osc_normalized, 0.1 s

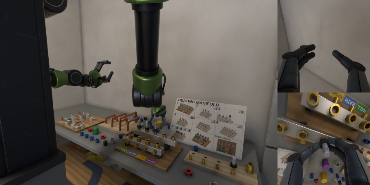R 547 -7 120, -4 10 -99, -44 89 11, 17, tips 0 -17 144, 12 18 146, -12 16 146. L 394 222 479, 88 0 47, 47 0 -88, 44, tips 0 31 145, 12 -30 147, -12 -30 147. Base. Camera -195 -395 481, 81 56 -17, 57 -82 0

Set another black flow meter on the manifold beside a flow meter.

[-0.004, -0.002, 0.000, 0.002, 0.000, -0.334, 0.96, 0.000, -0.016, 0.013, 0.000, 0.011, 0.003, 0.000, 0.014, 0.004, 0.000, 0.000, 0.000, 0.000, 0.000, 0.000, 0.29, 0.000, 0.000, 0.000, 0.000, 0.000, 0.000, 0.000, 0.000, 0.000, 0.000, 0.000, 0.000]
